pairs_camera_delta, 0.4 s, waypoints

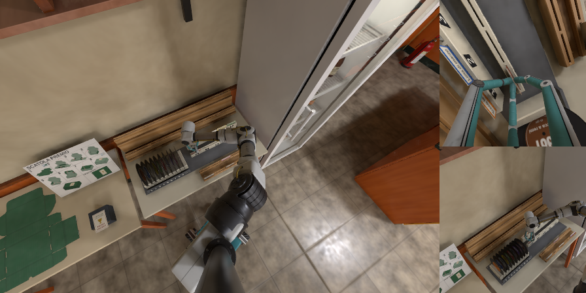R -182 30 1328, 4 48 88, -49 77 -40, 0, tips 0 -5 199, 7 5 200, -5 3 199. Base. Head -49 64. Camera 1270, 0 -43 -90

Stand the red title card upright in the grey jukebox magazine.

position x=+1 y=-6 z=-15 grip=+5 thumb thumb_x=+0 thumb_y=-3 thumb_z=+0 index index_x=+2 index_y=+1 index_z=+0 middle middle_x=-3 middle_y=+2 middle_z=+0 | base forward=+0 left=+0 turn_left=+0.0 | head pan=+0.1 tilt=+0.0
